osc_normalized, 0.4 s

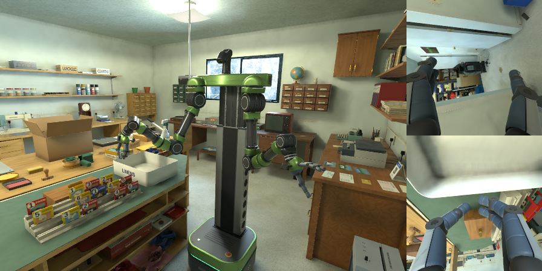R 567 -463 147, 29 8 -95, -3 100 7, 14, tips 0 -16 145, 12 15 147, -12 15 146. L 369 637 196, 55 78 -31, -18 -25 -95, 126, tips 0 75 145, 12 -74 147, -12 -74 147. Base. Camera 1345 730 587, -80 -56 -22, -57 82 1

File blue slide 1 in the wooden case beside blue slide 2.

[0.543, 0.206, -0.002, 0.004, -0.007, -0.013, 0.79, 0.000, 0.000, 0.000, 0.000, 0.000, 0.000, 0.000, 0.000, 0.000, 0.000, 0.000, 0.000, 0.000, 0.000, 0.000, -1.00, 0.000, 0.000, 0.000, 0.000, 0.000, 0.000, 0.000, 0.000, 0.000, 0.000, 0.000, 0.000]
